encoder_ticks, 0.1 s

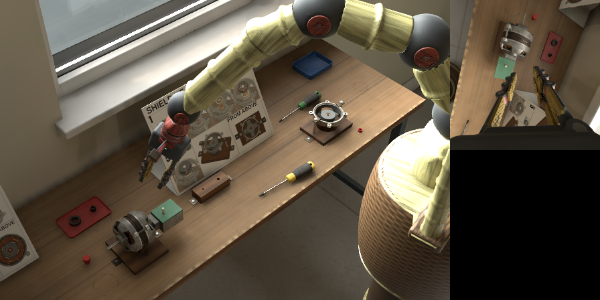R joints -31 33 32 75 0 19 108, 663 384 221, 29 17 -94, 92 20 32, 38. Torso joints 405. Base. Camera -206 1173 1493, 44 -55 -71, -78 -62 0
1692,2429,2407,2907,2044,2267,3278,38,405,0,0,2048

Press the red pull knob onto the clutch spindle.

1693,2425,2411,2910,2044,2253,3265,38,405,0,0,2048
